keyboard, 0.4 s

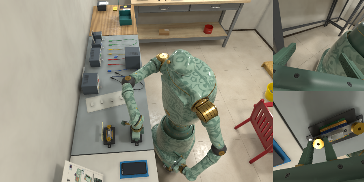R 7 1126 568, 1 100 0, 9 0 100, 26. L 266 1463 564, -59 34 73, 76 -7 65, 110. Base. Camera 2029, 0 76 65, 100 -1 0

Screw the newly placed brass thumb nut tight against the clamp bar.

R> d1 e39 x26
